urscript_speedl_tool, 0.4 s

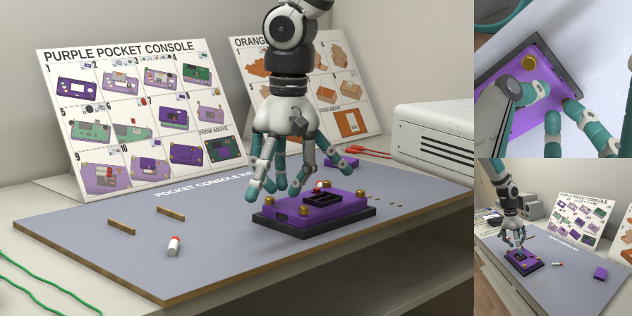R 83 340 1159, 0 100 0, -69 0 73, 22, tips 0 -19 147, 111 -36 131, 11 15 147, -11 15 146, -113 -37 129. Base. Camera 424, 1 25 97, 100 -2 0

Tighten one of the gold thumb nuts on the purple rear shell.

speedl(in_tool([0.001, -0.026, -0.001, 0.00, 0.00, -1.97]), a=5)
rq_move(220)
set_thumb([0.000, 0.000, 0.000])
set_index([0.000, 0.000, 0.000])
set_middle([0.000, 0.000, 0.000])
set_ring([0.000, 0.000, 0.000])
set_little([0.003, 0.001, 0.000])
set_base([0.000, 0.000, 0.000])
